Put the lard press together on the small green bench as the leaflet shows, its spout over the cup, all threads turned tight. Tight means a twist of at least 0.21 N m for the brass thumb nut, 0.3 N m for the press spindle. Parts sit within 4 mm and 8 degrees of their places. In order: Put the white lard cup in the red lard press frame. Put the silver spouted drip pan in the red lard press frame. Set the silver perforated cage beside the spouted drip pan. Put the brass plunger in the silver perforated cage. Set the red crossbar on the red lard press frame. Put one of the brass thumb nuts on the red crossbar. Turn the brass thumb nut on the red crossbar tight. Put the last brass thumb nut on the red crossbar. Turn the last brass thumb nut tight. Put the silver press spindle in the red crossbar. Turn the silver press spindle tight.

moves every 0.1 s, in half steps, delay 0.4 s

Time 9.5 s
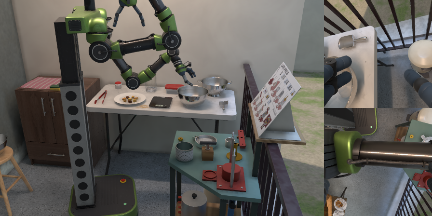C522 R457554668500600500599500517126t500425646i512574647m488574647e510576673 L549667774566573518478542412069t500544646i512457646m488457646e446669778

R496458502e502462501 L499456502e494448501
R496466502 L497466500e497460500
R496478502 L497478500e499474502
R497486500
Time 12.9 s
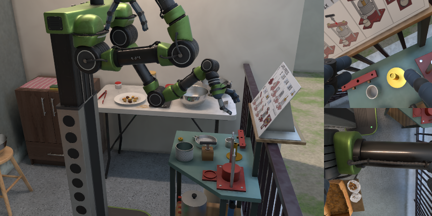C522 R466542550500600500598500482126t500425646i512574647m488574647e519562538 L589654618568573495449542425069t500544646i512457646m488457646e493655658

hold
hold
hold
hold
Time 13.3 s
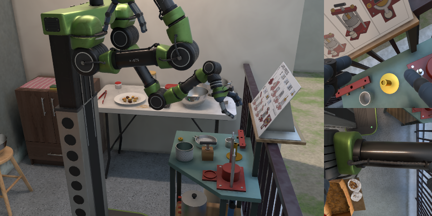C522 R466541547500600500598500481126t500425646i512574647m488574647e518562534 L590654614568573494449542425069t500544646i512457646m488457646e494655654

hold
hold
hold
hold
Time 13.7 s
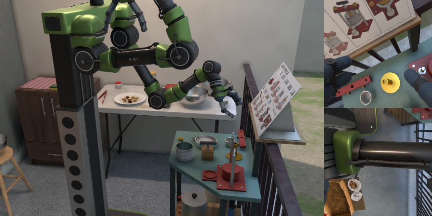C522 R466542548500600500598500481126t500425646i512574647m488574647e518563534 L590654614568573494448542425069t500544646i512457646m488457646e494655654

hold
hold
hold
L502508511498494503500
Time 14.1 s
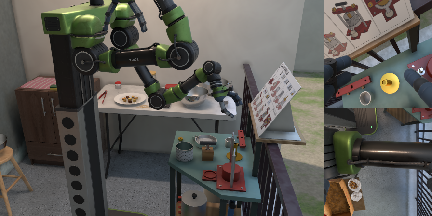C522 R466541548500600500598500481126t500425646i512574647m488574647e518563534 L590654614568573494449542425069t500544646i512457646m488457646e494655654

L506518525495488506500
L517540550492476514500
L526560572490466520500
L531580591485456526500
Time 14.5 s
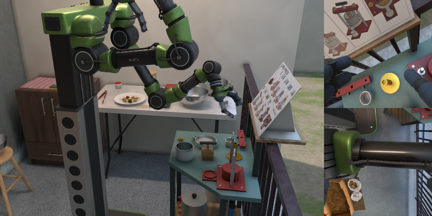C522 R466542548500600500598500481126t500425646i512574647m488574647e518563534 L590654614568573494449542425069t500544646i512457646m488457646e494655654

L534590601483448530500
L531596604480444533500
L530598606481442535500
L529600605478440539500
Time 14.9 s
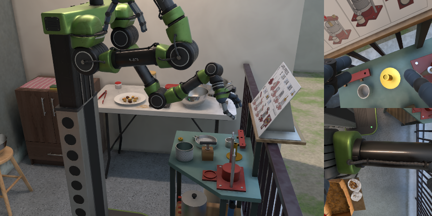C522 R466541548500600500598500481126t500425646i512574647m488574647e518563534 L593662623561579501458533416069t500544646i512457646m488457646e494655657

L528602602477438540500
L526602598476436542500
L521600594477436543500
L516592585477438543500
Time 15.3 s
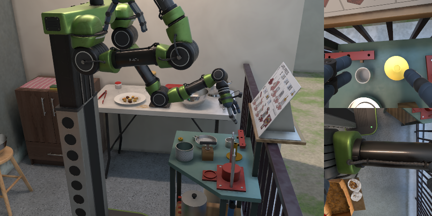C522 R466541548500600500598500481126t500425646i512574647m488574647e518563534 L598678640543590508481517403069t500544646i512457646m488457646e497655663

L512582574479444541500
L508562556482456534500
L503544540489468524500
L500524523494482515500
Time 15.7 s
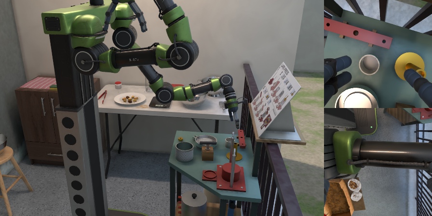C522 R466541548500600500598500481126t500425646i512574647m488574647e518563534 L602695655518598506513504401069t500544646i512457646m488457646e503650669

hold
hold
hold
hold
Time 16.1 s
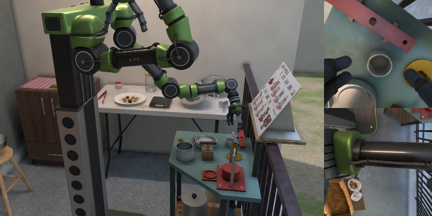C522 R466541548500600500598500481126t500425646i512574647m488574647e518563534 L603704662501600500533500406069t500544646i512457646m488457646e510646673

hold
hold
L497498498
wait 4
L492508497
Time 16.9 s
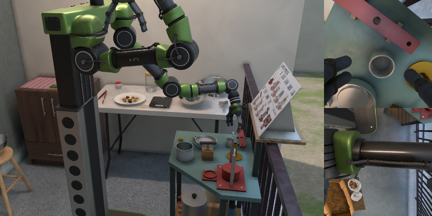C522 R466541548500600500598500481126t500425646i512574647m488574647e518563534 L603704662500600500534500406069t500544646i512457646m488457646e510645673

L487522490
L476550482
L471572475501498498500
L471584475
L478584483
L486568489
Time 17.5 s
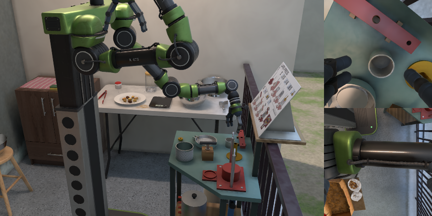C522 R466541548500600500598500481126t500425646i512574647m488574647e518563534 L602706662500600500534500406069t500544646i512457646m488457646e509646673

L494550495
L497528498
L497514500
hold
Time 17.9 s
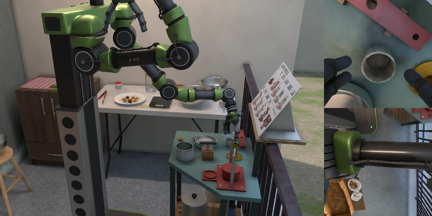C522 R466541548500600500598500481126t500425646i512574647m488574647e518563534 L598719658500600500535500406069t500544646i512457646m488457646e506648671

hold
hold
hold
Lt500495500i500505500m500505500
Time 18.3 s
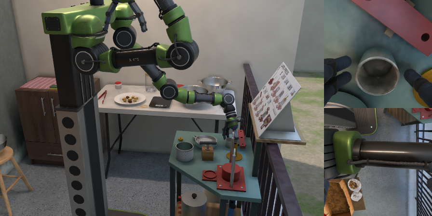C522 R466541548500600500598500481126t500425646i512574647m488574647e518563534 L598724658500600500535500406069t500544646i512457646m488457646e507648671

hold
Lt500495500i500505500m500505500
Lt500495500i500505500m500505500
Lt500495500i500505500m500505500
Lt500495500i500505500m500505500
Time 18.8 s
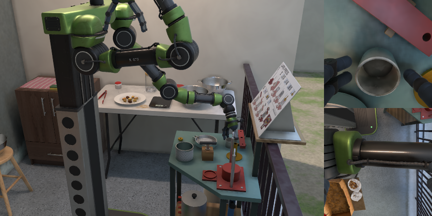C522 R466541548500600500598500481126t500425646i512574647m488574647e518563534 L598724658500600500535500406063t500540646i512460646m488460646e507648671

Lt500495500i500505500m500505500
Lt500495500i500505500m500505500
Lt500500499i500505500m500499500
Lt500494498i500504499m500504499
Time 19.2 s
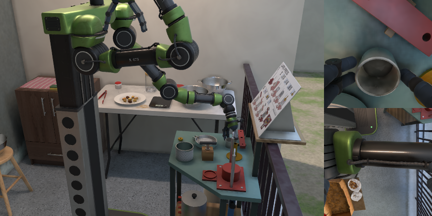C522 R466541548500600500598500481126t500425646i512574647m488574647e518563534 L598724658500600500535500406052t500535646i512466646m488466646e507648671

Lt500487497i500508498m500509498
Lt500482495i500512497m500513497
L498490499t500483496
L498476499i500513497m500514497
L495450494
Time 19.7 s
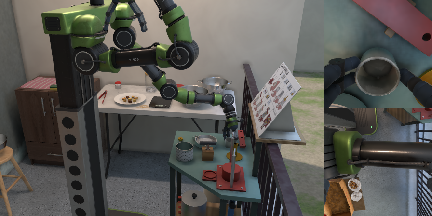C522 R466541548500600500598500481126t500425646i512574647m488574647e518563534 L598724658500600500535500406049t500534645i512468647m488467646e507648671

L489422484500502500500
L479402464
L465392441500504500500
L453396417500506500500
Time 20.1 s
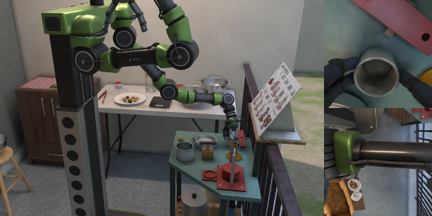C522 R466541548500600500598500481126t500425646i512574647m488574647e518563534 L598722658500600500535500406047t500532645i512468646m488467646e506649671

L443406399500508500500
L439422388500508500500
L435434380499508502500
L431448375499508502500
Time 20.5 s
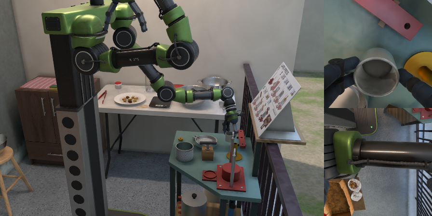C522 R466541548500600500598500481126t500425646i512574647m488574647e518563534 L595708652501600500534500406047t500532645i512468646m488467646e501652668

L429458371499510502500
L428470370502510501500
L426480369500510500500
L426492369500508500500
